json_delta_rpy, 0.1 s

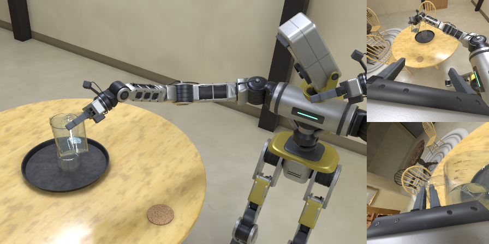R 637 -657 1084, 87 -33 -36, -49 -66 -57, 10. L 319 43 1299, 15 -82 -55, -94 4 -33, 110. Camera 1405 176 1852, -74 -39 -55, -51 86 7

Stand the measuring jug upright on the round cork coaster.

{"right": {"position": {"x": 7.7, "y": 10.1, "z": -7.4}, "rotation": {"roll": -3.2, "pitch": 2.3, "yaw": 0.1}, "grip": 0.00}}
